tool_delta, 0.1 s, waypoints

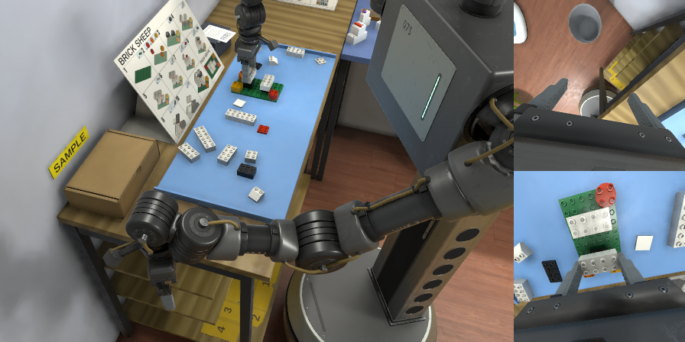R 1 857 1206, 0 100 0, -29 0 -96, 62. L -157 815 430, 0 100 0, -18 0 98, 110. Base. Camera 927, 2 75 67, 100 -3 0

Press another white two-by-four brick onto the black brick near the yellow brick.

R500500506500500499490 L500499500
